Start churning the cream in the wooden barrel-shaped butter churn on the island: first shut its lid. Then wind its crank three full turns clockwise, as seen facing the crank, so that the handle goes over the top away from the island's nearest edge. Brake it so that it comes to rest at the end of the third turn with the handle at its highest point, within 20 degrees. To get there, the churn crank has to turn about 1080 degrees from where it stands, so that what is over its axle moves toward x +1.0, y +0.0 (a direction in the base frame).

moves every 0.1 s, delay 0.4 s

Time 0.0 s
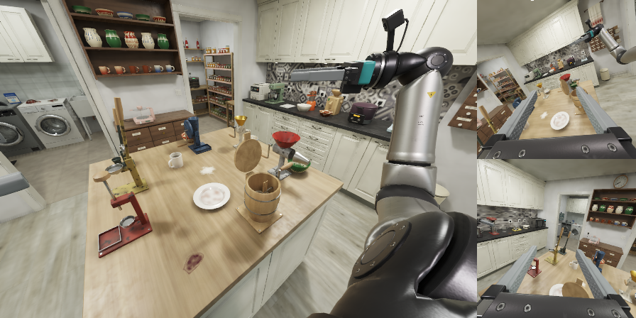C532 R531508358406507534533497594080e580562305 L433524291559508580575531442080e405580213

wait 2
R499500501
R497501502499499500500
R495502503498499500500
R493502504498498501500e495500505
R491503505497497501500e492501507
R489504506496497501500e492500507
R486505506496497500500e493499507
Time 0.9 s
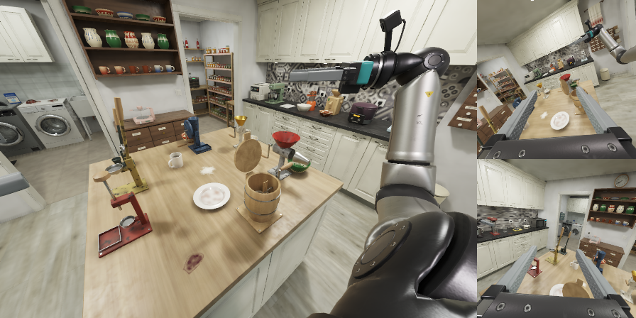C532 R530508359406507533533498595080e580562305 L433524291559508580575531442080e405580213

R484505507496497500500e492498508
R482505508495496500500e491498509
R480505508495495500500e489498510
R478505508494495499500e488496511
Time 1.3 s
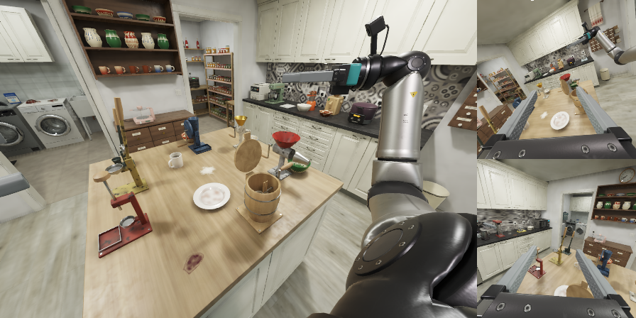C532 R525510361404507528529503596080e577562307 L433525291559508580575531442080e405580213

R475505508494495499500e488495511
R474506507494495498500e487495511
R472506507494495497500e486493512
R470505506494495497500e486491512
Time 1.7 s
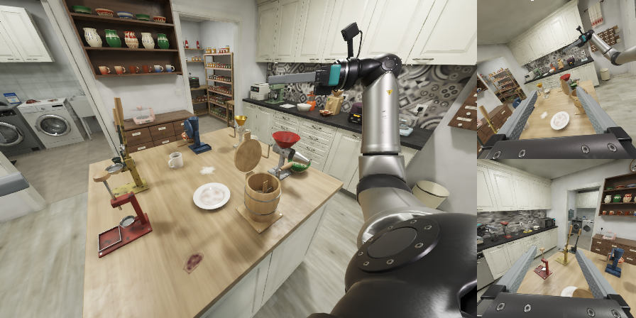C532 R517512364403509521522510597080e573561311 L433524291559508580575531442080e405580213

R469505505494495496500e485490512
R469505505495495495500e485488512
R469505504495496494500e486487511
R469506504495496493500e485485511
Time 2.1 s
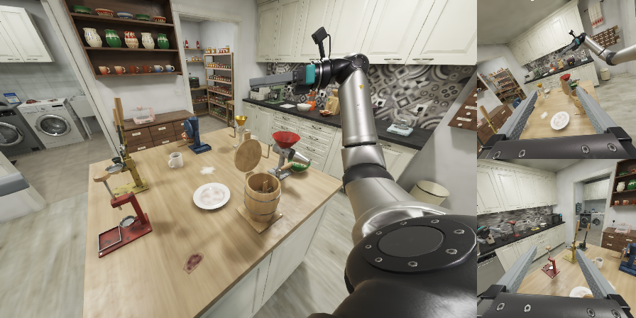C532 R505514368402515512515519597080e567558317 L433524291559508580575531442080e405580213

R470506503495497493500e486483511
R472505503496498492500e488482509
R475505504497499491500e489480508
R477505505497500490500e489478507
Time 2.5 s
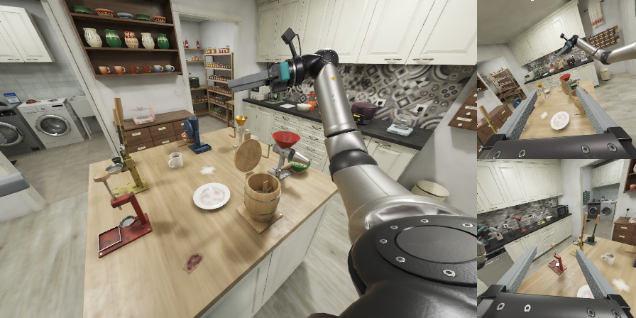C532 R492516370403523504510526596080e561553322 L433525291559508580575531442080e405580213

R480505505498501489500e488479506
R483505506499502489500e491476505
R487504507499503489500e492476504
R492503509499504489500e493476502 Le500500501
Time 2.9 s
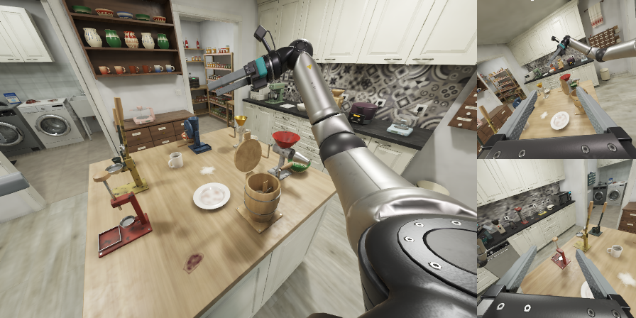C532 R480519372407536498510531595080e555545327 L433524291559508580575531442080e405580213

R496503511500505488500e493476500
R500501513501507489500e495475500
R504500514501508489500e498476497
R509498515502509489500e497478497
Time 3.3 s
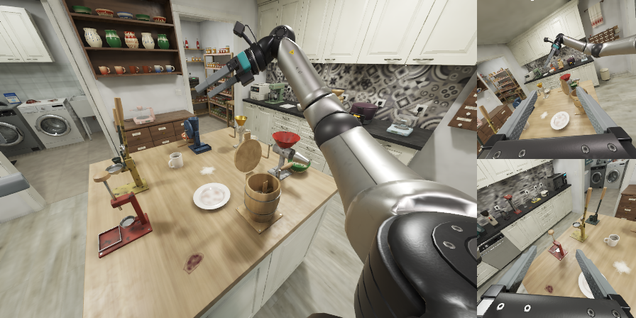C532 R473521375414551500519531593080e550534329 L433525291559508580575531442080e405580213

R513496516502509490500e498477496
R516495517502510491500e500477495
R520493517503511491500e502479494
R523492516503511492500e503480494
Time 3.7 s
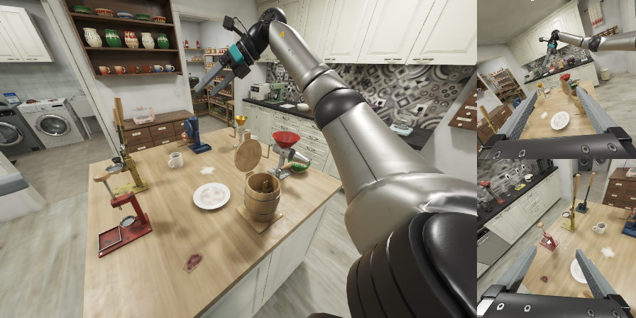C532 R473521380424565509533526591080e548523329 L433524291559508580575531442080e405580213

R525490516503511493500e502481494
R526490515503511493500e502482494
R526490514502511494500e503484493
R526488513502510495500e502485492
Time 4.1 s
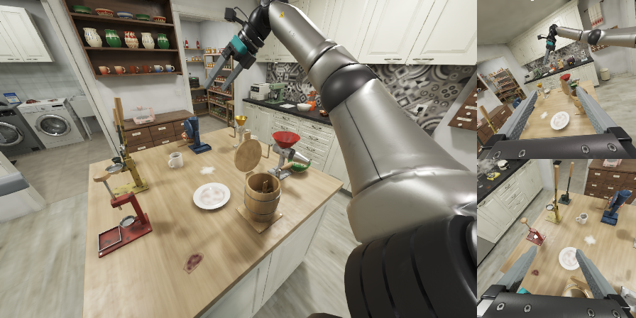C532 R481519387436574522550517585080e547514327 L433524291559508580575531442080e405580213

R526488511503510495500e503487493
R526489509503509496500e505489493
R524490508502508497500e504490494
R522491507502508497500e503491495
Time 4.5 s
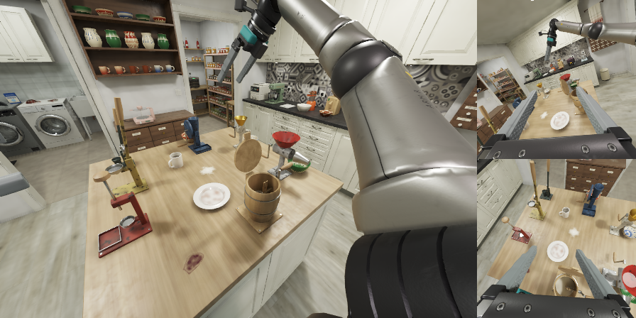C532 R492514394448578534564510576080e549506324 L433525291559508580575531442080e405580213

R519492505502507498500e504493496
R516493504501505498500e502494495
R513494503501504499500
R508496502501503499500
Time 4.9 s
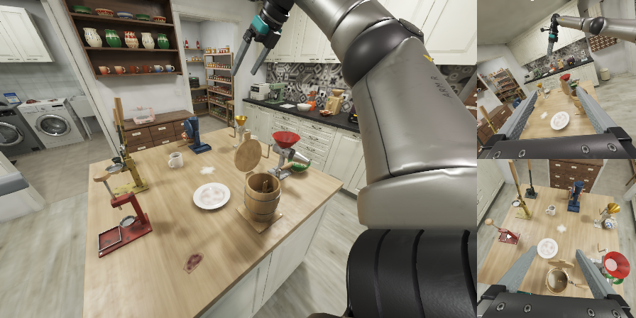C532 R503510398457580543574503567080e550501321 L433524291559508580575531442080e405580213

R505498501
hold
hold
R500500500
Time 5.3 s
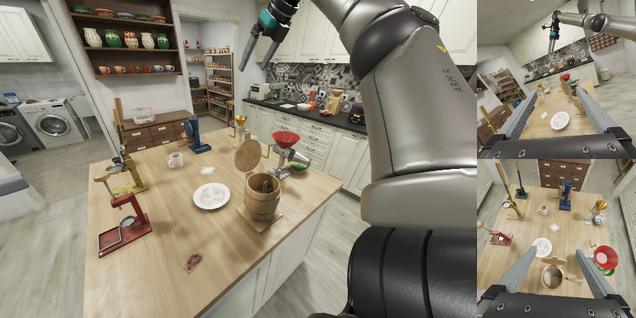C532 R509507399462580547579500562080e551498319 L433524291559508580575531442080e405580213

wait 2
R500503500 L500502500
R500507500e500506500 L500507500e500507500
R500512500e498512500 L500512500e499513500
R500517500e498517500 L500517500e499517501
R500522500e501521500 L500521500e500521499
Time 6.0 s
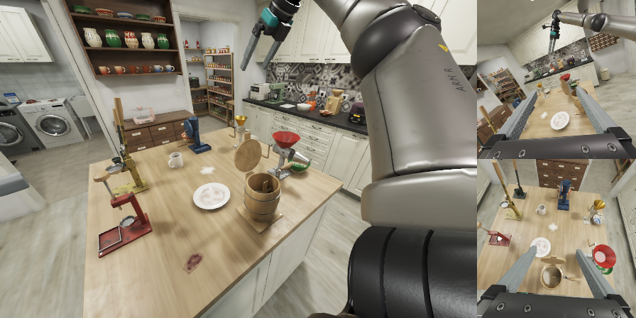C532 R510507399463580548579500561080e551498319 L433524291559508580575531442080e405580213

R500526500e504524500 L500526500e502524498
R500526500e504524500 L500526500e503524498
R500523500e502522500 L500523500e501522499
R500520500e500520500 L500520500e500520500
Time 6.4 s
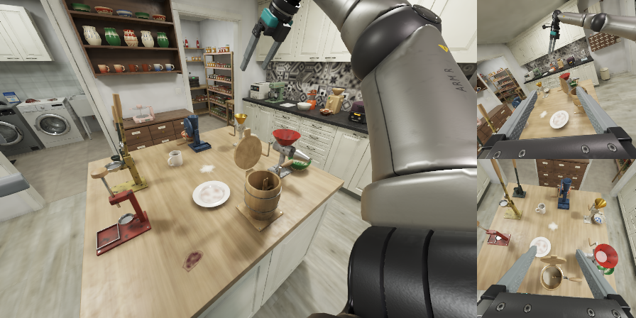C532 R510507399463580548579500561080e551498319 L433525291559508580575531442080e405580213

R500520500e500521500 L500520500e500520500
R500519500e499520500 L500519500e500520501
R500520500e500520500 L500520500e500520500
R500519500e499519500 L500520500e499519500
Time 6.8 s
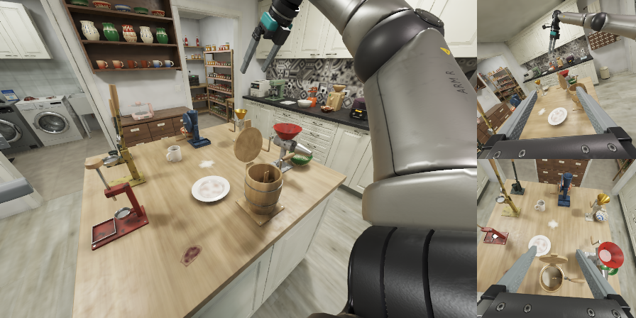C532 R510508399463580548579500561080e553499319 L433526291559508580575531442080e406581212

R500520500e500520500 L500520500e499520500
R500521499e500521500 L500521500e500520500
R500521500e500521500 L500521500e500521500
R500521500e500521500 L500521500e500521500
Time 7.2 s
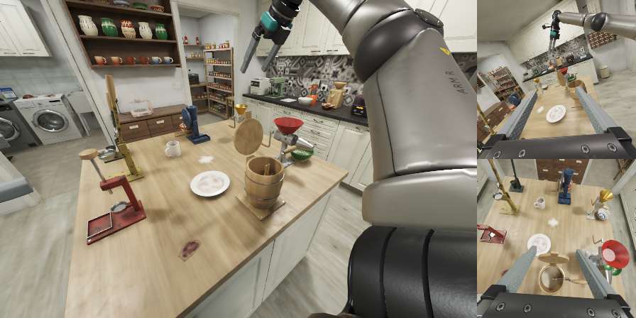C532 R510508399463580548579500561080e553499319 L433526291559508580575531442080e406581212

R500520500e499520500 L500520500e500520501
R500521500e500521500 L500521500e500521500
R500521500e500521500 L500520500e500520500
R500519500e499520500 L500519500e499519500
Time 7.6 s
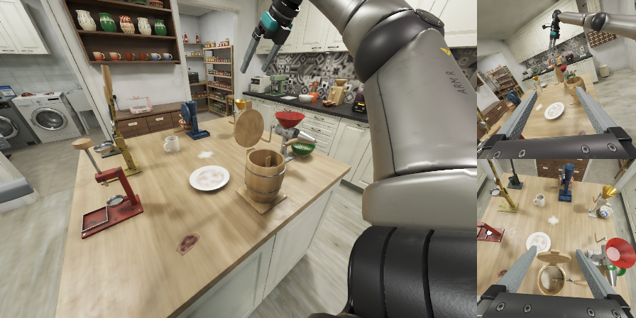C532 R510508399463580548579500561080e553499319 L433526291559508580575531442080e406581212

R500519500e499519500 L500520500e499519500
R500520500e499520500 L500520500e500520500
R500517500e497518500 L500517500e498518502
R500512500e495514499 L500512500e497514503
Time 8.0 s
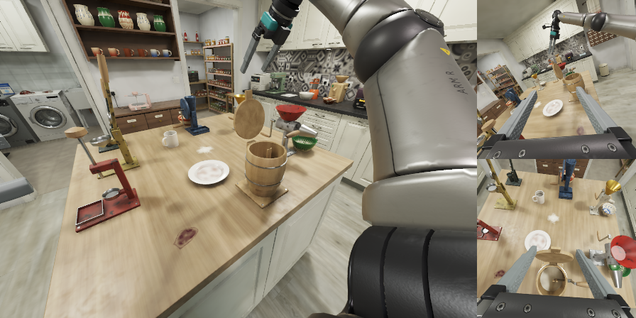C532 R510508399463580548579500561080e553499319 L433526291559508580575531442080e406581212

R500507500e496508499 L500507500e498508502
hold
hold
hold
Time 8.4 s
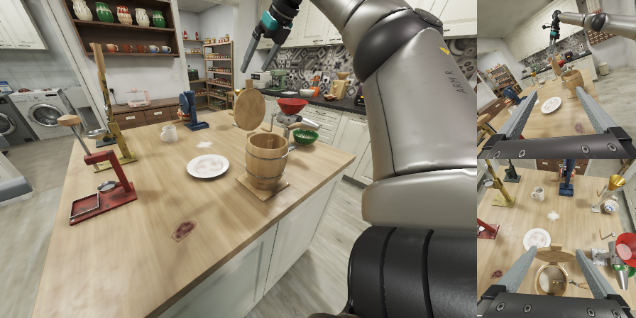C532 R510508399463580548579500561080e552498319 L433525291559508580575531442080e406581213

hold
hold
R495510506500501500462
R490520512
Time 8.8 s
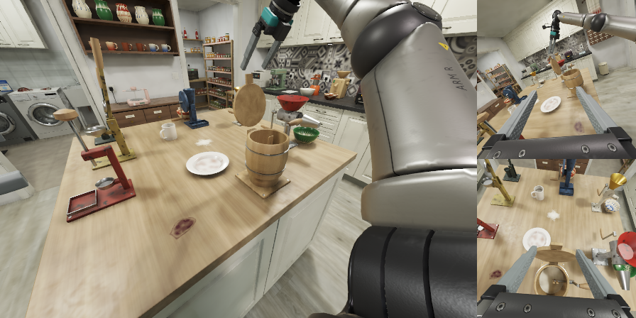C532 R510506399463580548579500561080e551497319 L433524291559508580575531442080e405580213

R489521513
R492516510
R496508504
hold
R500500500
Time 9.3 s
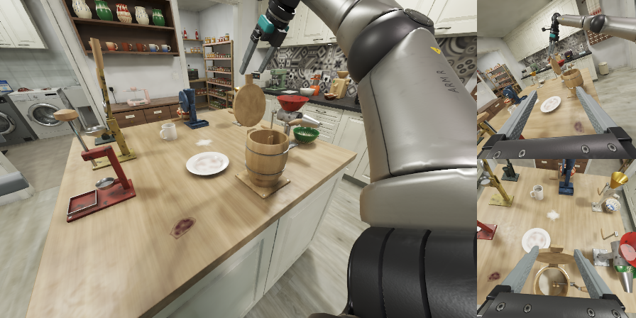C532 R508511402464580548580500560067e550499320 L433524291559508580575531442080e405580213

R500500500500500500484
hold
hold
hold
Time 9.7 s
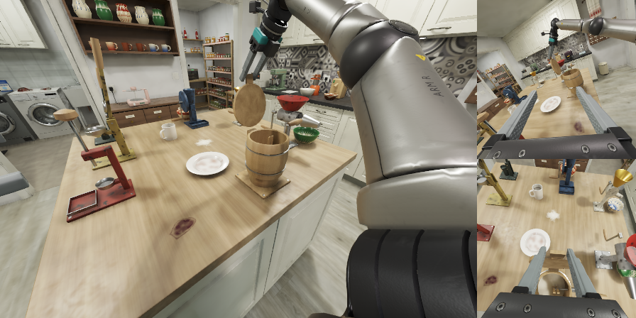C532 R506515404464580548580500560042e549501321 L433524291559508580575531442080e405580213

R500500497
R507499488499499499500
R516499477498499499494
R525502465498500498500
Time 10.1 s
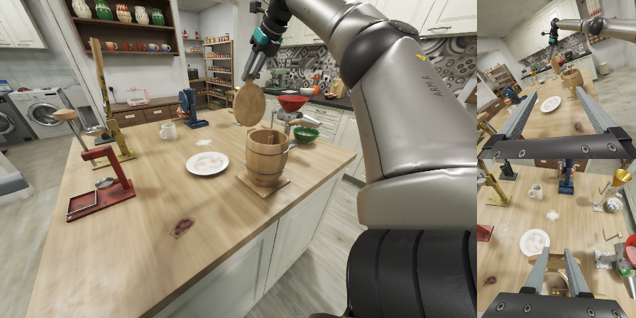C532 R506515405464580548580500560030e549501321 L433524291559508580575531442080e405580213

R530507458497500498500
R531515457497499497500
R530521459496500497500
R529528461496500496500
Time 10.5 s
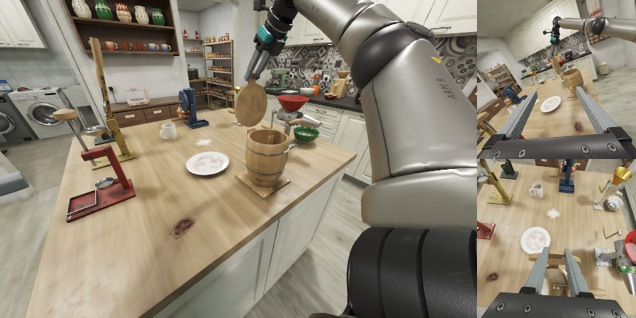C532 R510514400463580547580501560030e556502320 L433524291559508580575531442080e405580213

R526534464496500497500
R523540467496499497500
R520544472496500496506
R516549477496500497504
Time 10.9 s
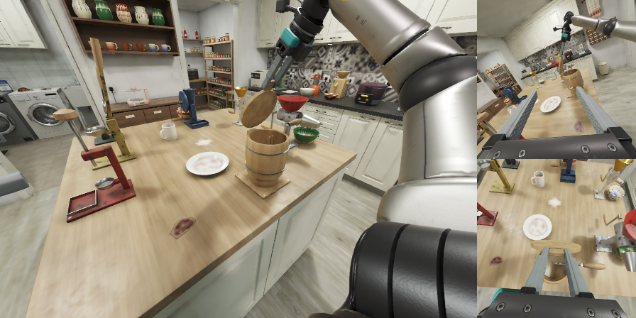C532 R523520383465582546580501560030e575513313 L433524291559508580575531441080e405580213

R512551482496500497500
R507546488497500498506e509529485
R503539493497500498504e505522489
R500528497e503513493
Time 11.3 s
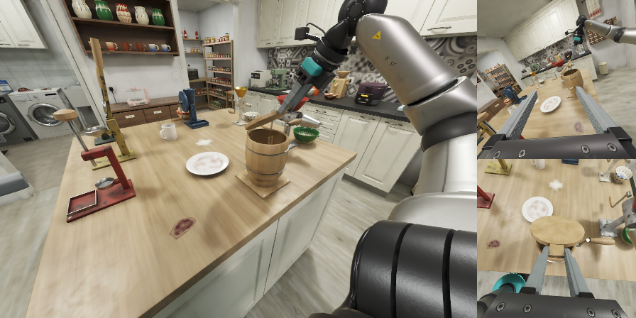C532 R534535369467584543580500560030e587529306 L433524291559508580575531441080e405580213

R499520498498500498500e502506496
R499513499
R498508499499500499518
hold
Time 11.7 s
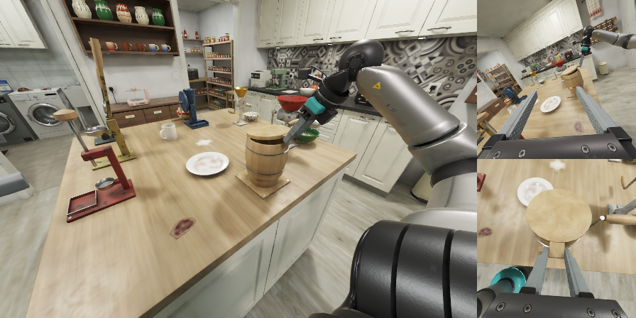C532 R538555363469586540580500561030e592543299 L433525291559508580575531442080e405580213

R499505500
hold
L500500500
hold
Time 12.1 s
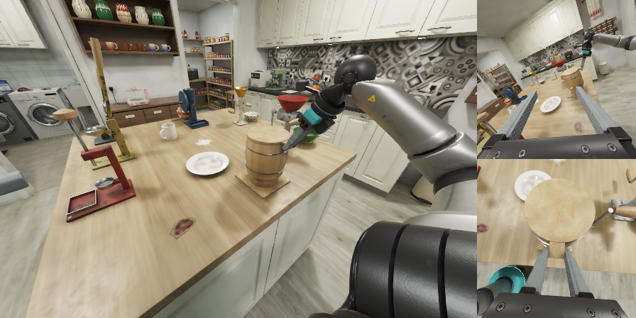C532 R538560363470587539580500561031e592545297 L433524291559508580575531442080e405580213

hold
hold
R504494495498505503506
R507488491497510506500
R509485489496512508500
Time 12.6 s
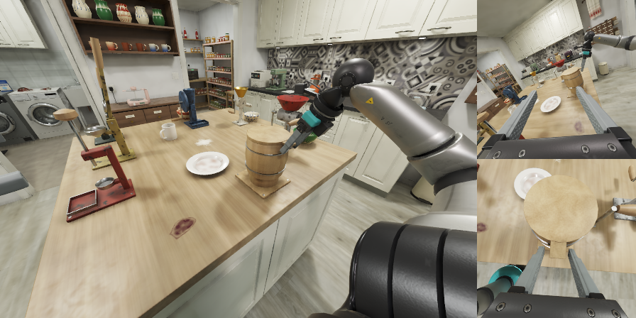C532 R538561363471588539580500561048e593545297 L433524291559508580575531442080e405580213

R509484490495513509500
R509484494495515509500
R509484498495515509500
R509485502495515509500
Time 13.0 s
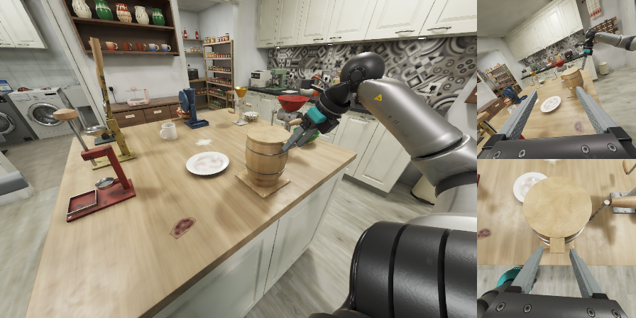C532 R540558360469587539585506553054e593546296 L433524291559508580575531442080e405580213

R509486506495515508500
R509488510495514508500
R509489514495514509500
R510490518496515509500
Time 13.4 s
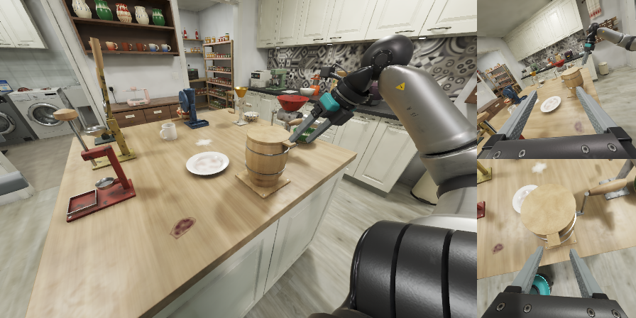C532 R544551358465585540592522532054e593546295 L433524291559508580575531442080e405580213

R511491521496515509500
R512493524496515508500
R512495527495515508500
R512497530495515508500
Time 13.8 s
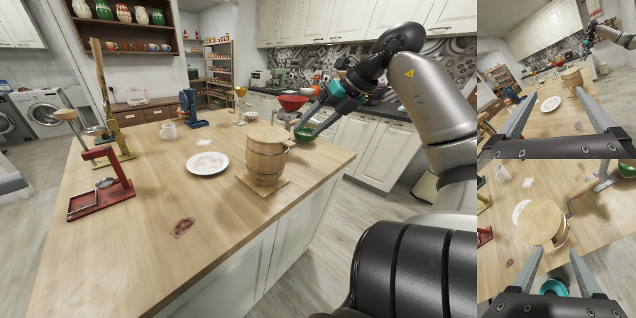C532 R548545363463583541593537510054e593544297 L433524291559508580575531442080e405580213

R512498532496515509500
R513499533496515509500
R512501533496515508500
R510503532496515508500
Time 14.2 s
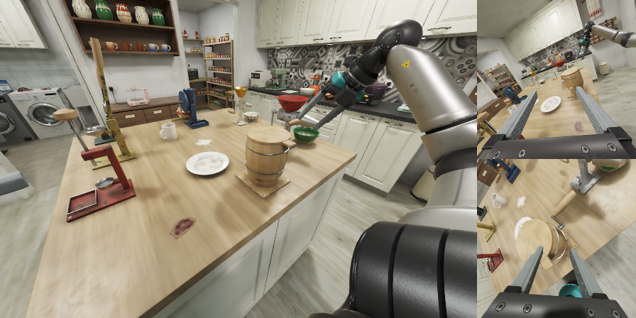C532 R553542374461582543586548486054e592539300 L433524291559508580575531442080e405580213

R509504531496515509500
R508505528497515509500
R506507525496515508500
R502508520496514508500
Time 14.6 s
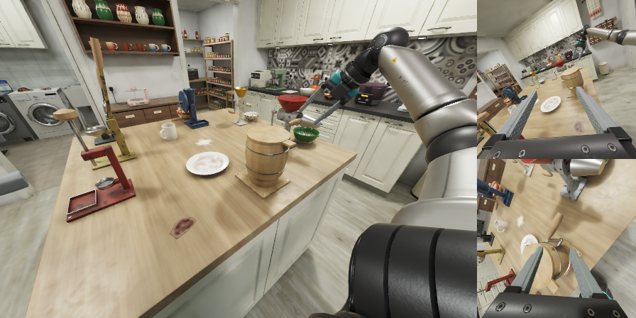C532 R558542388460580546573557464054e588532304 L433524291559508580575531442080e405580213

R499508515497512507500
R500506508498508504500
hold
hold
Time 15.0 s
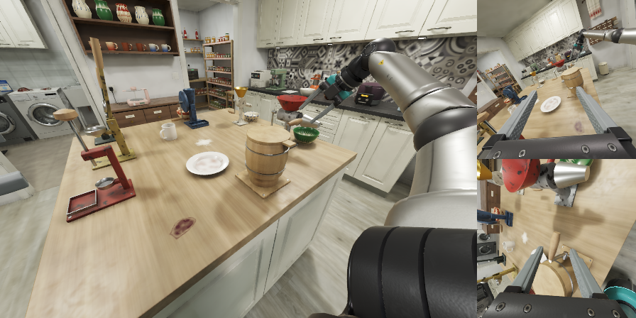C532 R561545400460578549555563445054e584527309 L433524291559508580575531442080e405580213

hold
R493512509500500500495
R487524517
R487525518500499500495
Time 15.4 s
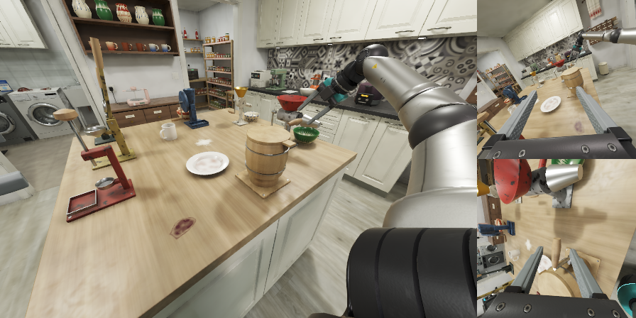C532 R561547403461577551546564439054e583526310 L433524291559508580575531442080e405580213

R491519513
R495510507501500500495
hold
R500500500500500500497
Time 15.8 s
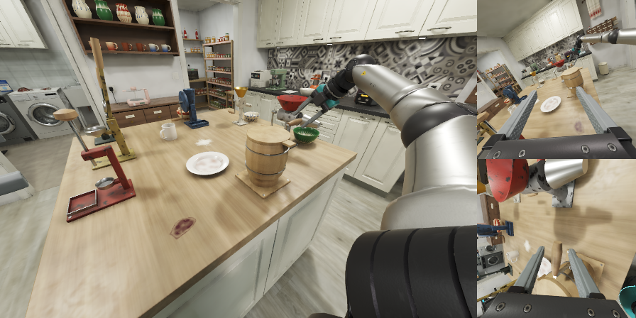C532 R558554408461577551546564438045e581526312 L433524291559508580575531442080e405580213

R501500500500500500495
R500500500500500500495
R500500500500500500495
R500500500500500500495
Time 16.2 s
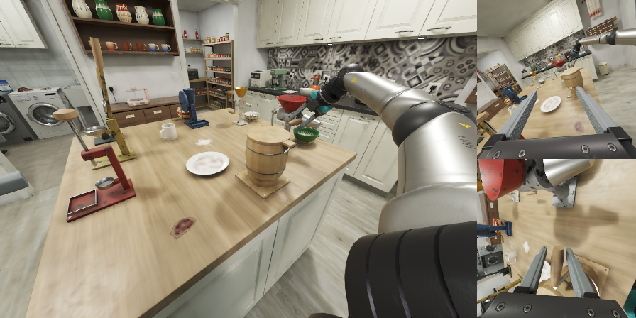C532 R556557411461577551546564439036e578526314 L433524291559508580575531442080e405580213

R500500500500500500495
R500500500500500500495
R500500500500500500495
R500499500500500500495
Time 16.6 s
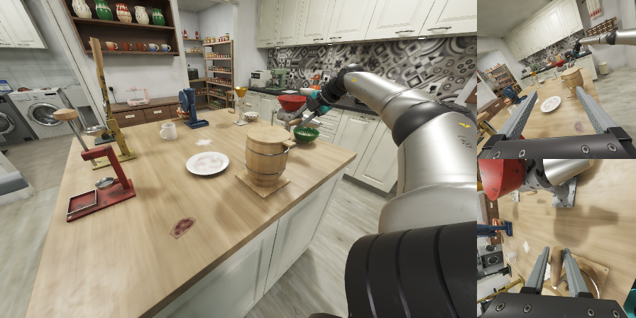C532 R556557411461577551546564439026e578526314 L433524291559508580575531442080e405580213

hold
R499499501500500500495
hold
hold
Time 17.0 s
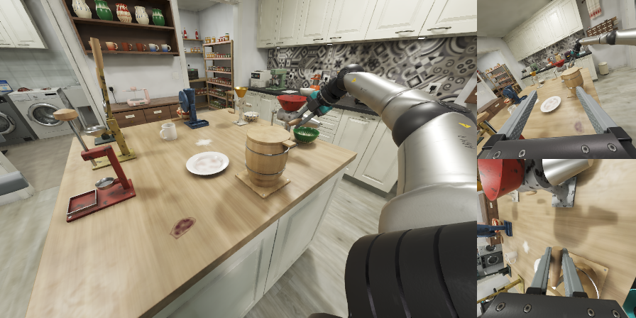C532 R556558410461577551546564439019e578526314 L433524291559508580575531442080e405580213

R490498512504500503500e495495503
R481500524508500506500
R472510535511500508500
R468522540512500509500
R472536534510500507500
R479546525507500505500
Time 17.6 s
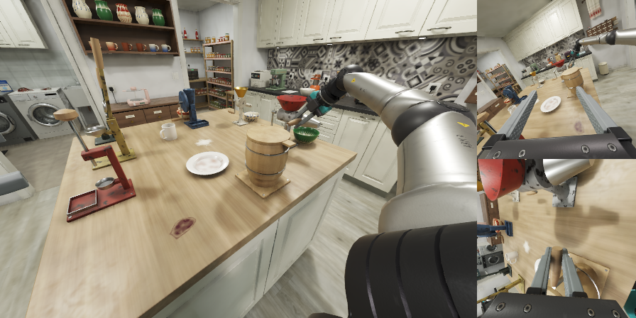C532 R555558412459575552545566440019e577525315 L433524291559508580575531442080e405580213

R489555511
R499560498500500499500
R512559482495500496500
R523551469491499493500
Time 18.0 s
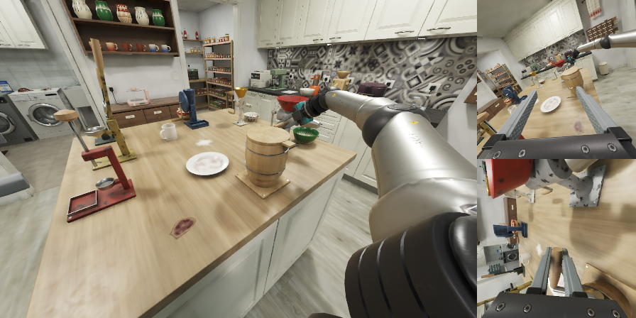C532 R544567426452562562537579451019e568529322 L433524291559508580575531442080e405580213

R532539459488499491500
R537527453487500490500
R540511450486500489500
R540497449485499489500
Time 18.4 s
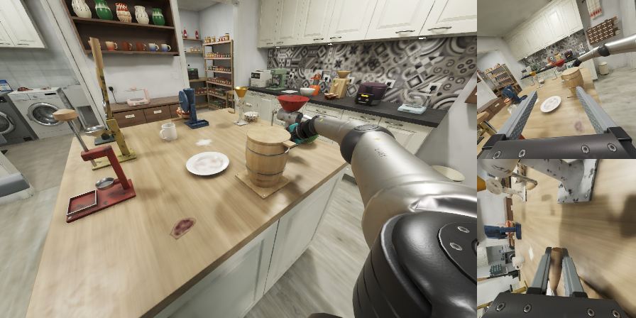C532 R543589427452561563537579451019e565539323 L433525291559508580575531442080e405580212

R536481454486500490500
R532468459489500491500
R524457470492500494500
R517449480495500497500
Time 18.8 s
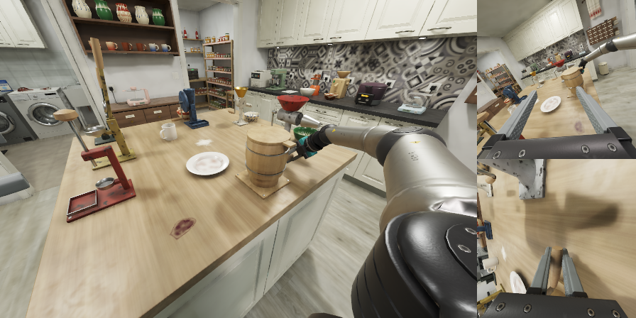C532 R557601409462578550547563438019e579536314 L433525291559508580575531442080e405580213

R506444494499500499500
R495444508503500503500
R483447523507500506500
R473454537511500508500
